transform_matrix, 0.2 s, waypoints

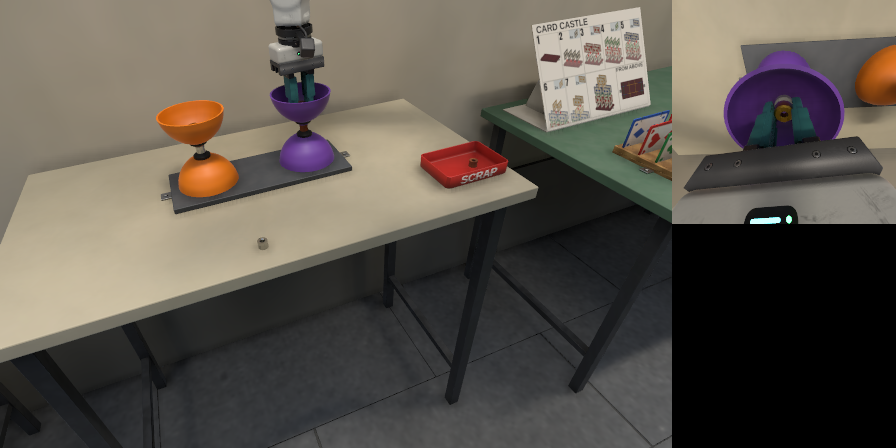R 820 114 141, 0 0 -100, -13 99 0, 24. Base. Camera 20 346 461, 74 -27 -61, -38 -93 -5
matrix: -0.991 -0.133 -0.004 0.820 -0.133 0.991 0.003 0.114 0.004 0.003 -1.000 0.141; gripper: 0.024
base: 0.000 0.000 0.000

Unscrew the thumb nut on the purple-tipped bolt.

matrix: -0.822 -0.569 -0.005 0.821 -0.569 0.822 0.000 0.114 0.004 0.003 -1.000 0.142; gripper: 0.000
